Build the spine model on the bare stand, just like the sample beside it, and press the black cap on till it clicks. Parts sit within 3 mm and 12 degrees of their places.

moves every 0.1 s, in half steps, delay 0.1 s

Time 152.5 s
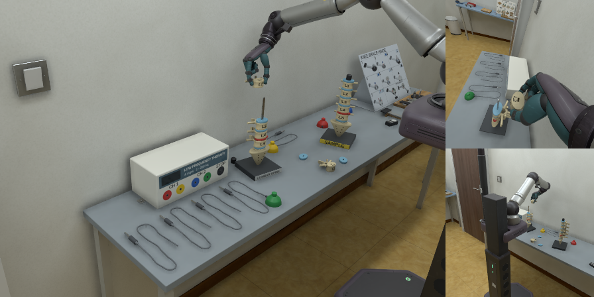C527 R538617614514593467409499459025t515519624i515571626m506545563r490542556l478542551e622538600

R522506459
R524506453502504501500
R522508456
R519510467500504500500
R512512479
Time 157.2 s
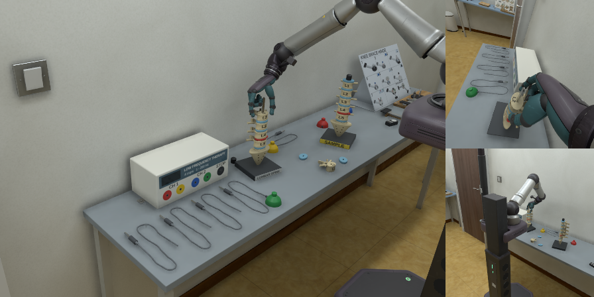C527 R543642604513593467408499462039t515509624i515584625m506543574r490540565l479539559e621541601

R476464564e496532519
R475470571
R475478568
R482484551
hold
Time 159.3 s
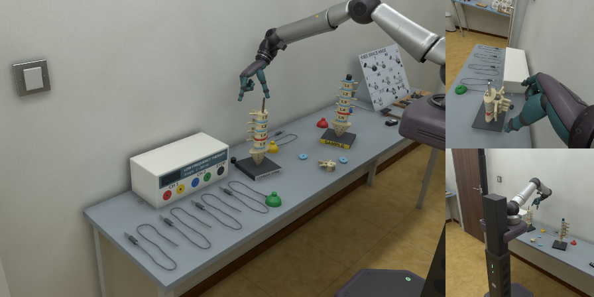C527 R536634621513593467408499462068t515490624i515603625m506543574r490540566l479539559e619550605

hold
R520502500500506500500t500511501i500484501
R540506502499514502500t500513501i500483499
R567512507497524500500t500514501i500485496
R587516509496530499500i501488485
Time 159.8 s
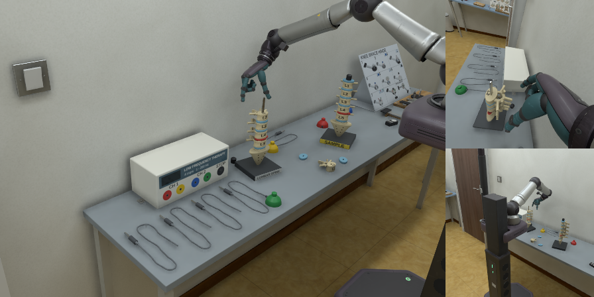C527 R538635621512593466406499465058t515494624i515592625m506543574r490540566l479539559e621547605

R606522510494538498500i500495492e568434515
R616526510494542498500t500501497i500497492e576436518
R623530511494544498500t500505494i500498496e579444520
R626534510494544498500t500510486e578456522
R626538510493544500500t501510491i500498500
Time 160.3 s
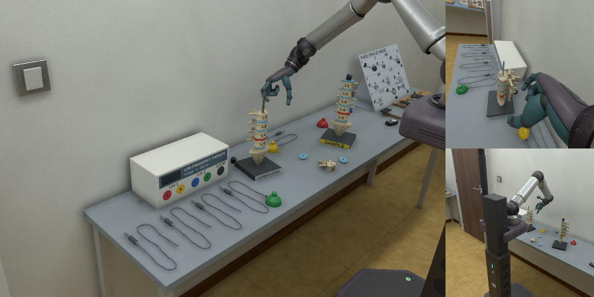C527 R560640623501592461400499494042t516505623i515581612m506543574r490540566l479539559e636532609

R626542510494544501500t500504501i501495498m500500498r500500499l500501499
R625546509494544501500t500498500i500500499m500500501r500500501l500500501
R625550509494544501500t499500495i499502500m500500501l500500501
R623556508494544501500t499502496i499500501m500500501r499500500l501500500
R623560508494544501500t499500496i500501500r499500500l500501500e596528552
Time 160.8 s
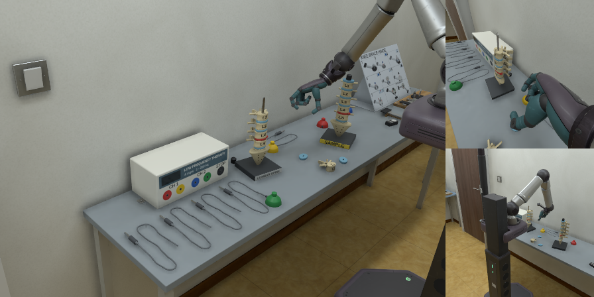C527 R588650625486590458404499529033t516513615i516578609m506543574r490540566l479539560e655528616

R620566508494544501500t499500501i500498499r500500499
R619570507494542501500t500503500i500496498m500500498r500500498l500500499
R614576506495540504500t500499499i500501500m500501500r501500500l500499500
R610580506496540502500t500503498i500499500m500500499r500500499l501500499
R602586505496538502500t501499497i500504501m500500501r500500501l500500501
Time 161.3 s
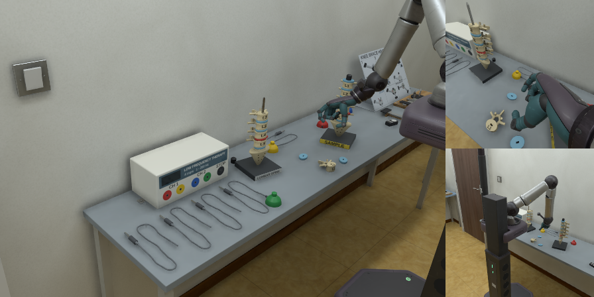C527 R614665627471588461419500559030t515515612i516576609m506544573r490540565l478539559e675537628

R596590503496536502500t501500497i500502500
R579592500498530503500r500500501l500500501
R557588497499524502500t500499499
R531574495500514500500
R512556494
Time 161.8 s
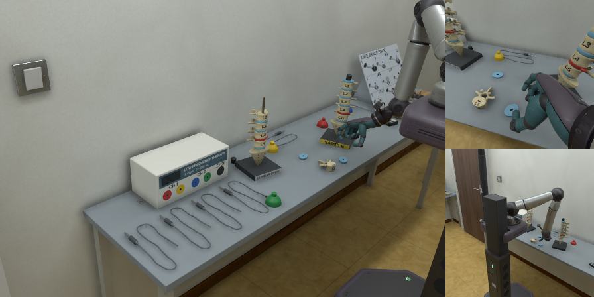C527 R633685628460586468437500578032t516515609i516579609m506544574r490540566l478539560e685557637

R501532496
hold
R500502497
hold
hold
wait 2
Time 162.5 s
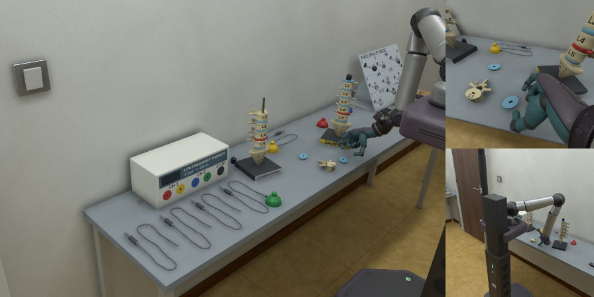C527 R634693628459586469440500580032t516514609i516579609m506544574r490540566l479539560e686565639

R498498499
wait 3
R495506494500502500500
R490514490
R482524484
R480530483500502500500
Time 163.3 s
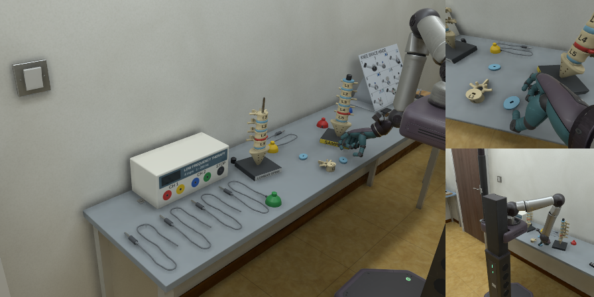C527 R633694627459586469440500580032t516514609i516579609m506544574r490540566l479539560e685566640

R482532484
R487530488
R490524490
R495516494
R498508496
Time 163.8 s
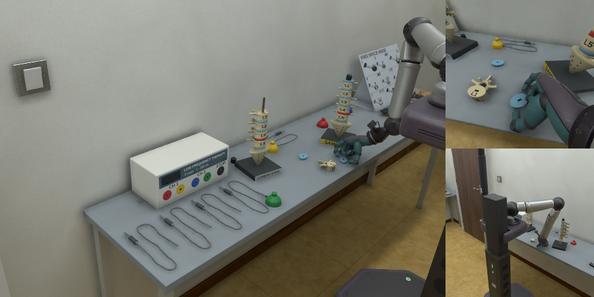C527 R630701624459586469441500581032t516514609i516579609m506544574r490540566l479539560e681574641

Rt501505498i501494498
R500504497t501512498i501488498
R500506497i501489499
Rt500507500i500498500
Rt499500499i500500499m500500499r500500499l500500499
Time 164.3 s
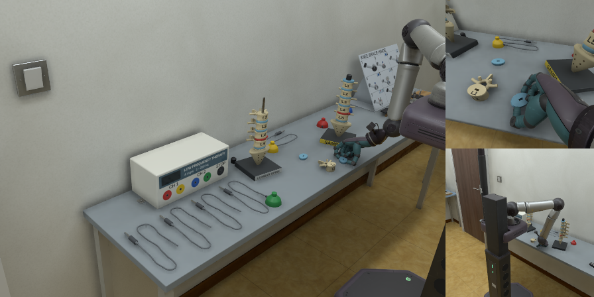C527 R629702624459586469441500581021t517521607i517571608m506543574r490540566l479539560e681575641

R501502498t499501499i500499499m500500497r500500497l501500497
Rt499501499i501497499
Rt499503499m500500497r500500497
Ri501497500m500500497r500500497l500500498
Rm500500497l500500498
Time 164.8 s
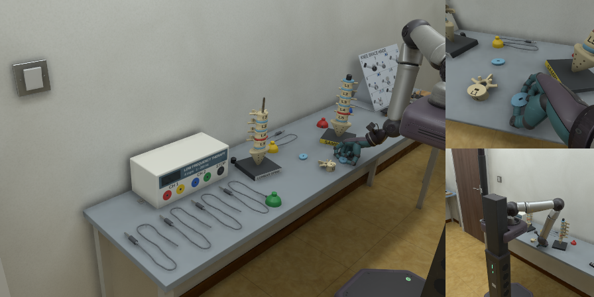C527 R629702624459586469441500581021t518521606i517571607m506544571r490540563l479539557e681576641

R501498498i500496500m500500497r500500497l500500498
R501492498m500500497r500501498l500501498
R501482498
R497468498502502501500t499502500i500497499
R492454494502504501500m500500501r500501500
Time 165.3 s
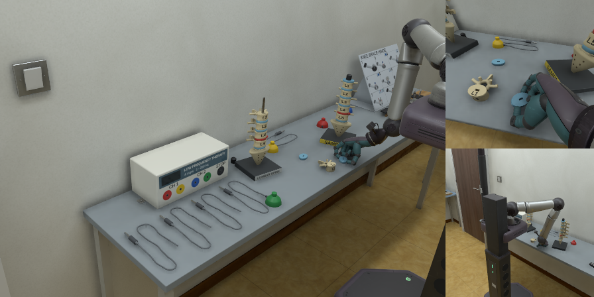C527 R629701624459586469441500581021t517522606i517571608m506544566r490541559l478540554e681574641

R475438490500510500500
R456424483500516500500t500502499i500498499l500500501
R431416472499524502500
R414416465499530502500
R403420459500534500500
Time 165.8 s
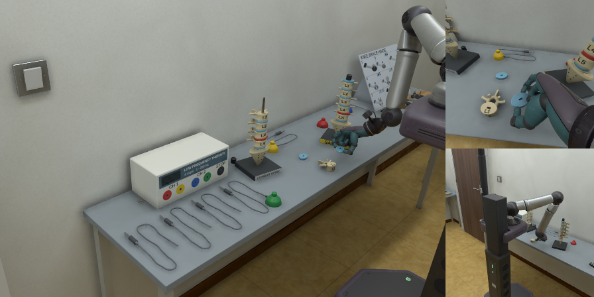C527 R624689622456586473447500585021t517522607i517571607m506544567r490541559l478540554e676562639

R399422459500536500500
R402422458500536500500
R405418461500536500500
R411412463500534500500i500497499
R413406464500532500500t500503499i500496499
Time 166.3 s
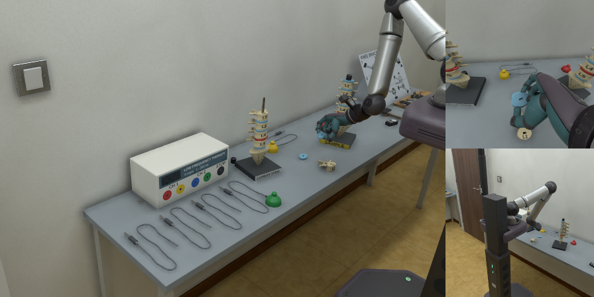C527 R599669614450585487474500597021t517522607i517572607m506544567r490541560l478540555e653548629

R417402464500532500500m500500499l501500499
R419400466500530500500t500504499r500500499
R422398468498530499500
R422396471498528499500l500501499e489432423
R421396472498528499500e494446434
